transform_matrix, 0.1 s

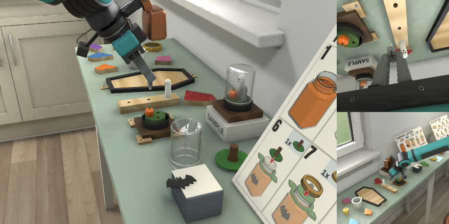R 725 -45 96, 44 -30 -84, 56 83 0, 14. Camera 170 -530 392, 70 54 -47, 61 -79 0
matrix: -0.697 0.564 0.443 0.725 0.477 0.826 -0.300 -0.045 -0.535 0.002 -0.845 0.096; gripper: 0.014

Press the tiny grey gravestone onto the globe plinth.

matrix: -0.696 0.565 0.444 0.683 0.478 0.825 -0.301 -0.095 -0.537 0.002 -0.844 0.109; gripper: 0.000
